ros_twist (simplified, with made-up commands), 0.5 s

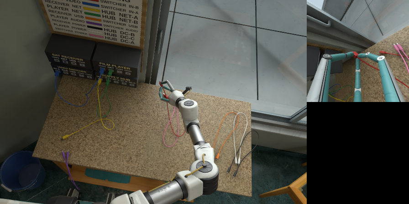R 743 -382 172, 69 42 -59, -53 -26 -81, 13, tips 0 -22 200, 8 3 200, -7 4 200. Base. Camera 22 -302 1419, 45 -3 -89, 11 -99 8

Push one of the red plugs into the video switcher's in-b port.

twist: {linear: {x: 0.009, y: 0.013, z: 0.224}, angular: {x: 0.19, y: -0.25, z: -0.01}}
gripper: {position: 0.009}
thumb: {thumb_x: 0.000, thumb_y: 0.000, thumb_z: 0.000}
index: {index_x: 0.000, index_y: 0.000, index_z: 0.000}
middle: {middle_x: 0.000, middle_y: 0.000, middle_z: 0.000}
cmd_vel: {linear: {x: 0.000, y: 0.000}, angular: {z: 0.000}}
